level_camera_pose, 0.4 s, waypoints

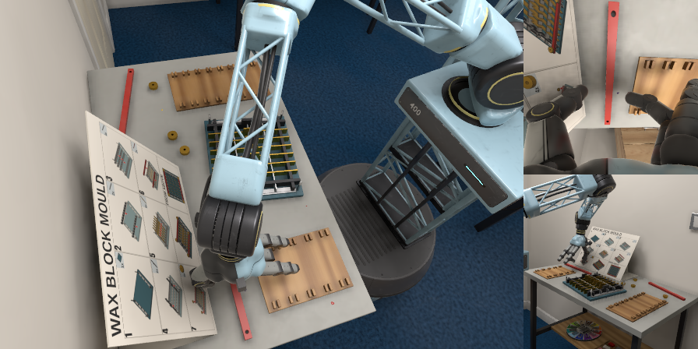R 25 753 199, 6 100 1, 95 -6 30, 63, tips 0 -53 176, 30 124 158, 0 34 162, -30 124 157. Camera 1610, 10 86 51, 99 -11 0
R506688300506600501595494530063t500500500i500500500m500500500r500500500

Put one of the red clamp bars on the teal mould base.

R506691300506600501595495530033t500518482i500501500m500487498
